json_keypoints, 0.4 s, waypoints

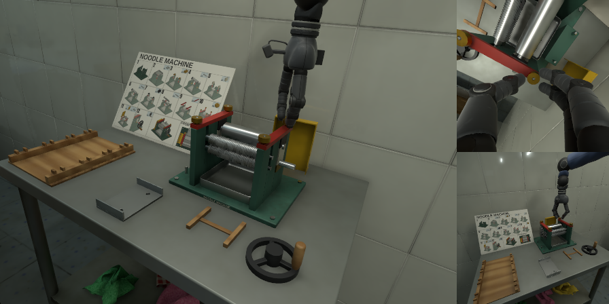R 716 -628 1004, 0 0 -100, 100 -3 0, 25, tips 0 -26 177, 15 21 178, -15 23 178. Camera 60 -482 1193, 91 -1 -42, 3 -100 8
{"arm": {"points": [716.3, -627.8, 1123.7, 694.0, -627.0, 1003.7, 738.8, -628.4, 1003.8], "thumb": [0.0, -25.6, 176.9], "index": [15.2, 20.7, 178.4], "middle": [-15.2, 22.7, 177.6]}}

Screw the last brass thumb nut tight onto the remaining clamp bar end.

{"arm": {"points": [717.1, -629.9, 1125.0, 698.9, -646.4, 1005.0, 734.9, -612.5, 1005.0], "thumb": [0.0, -26.1, 176.9], "index": [15.2, 25.6, 178.6], "middle": [-15.2, 24.6, 177.7]}}
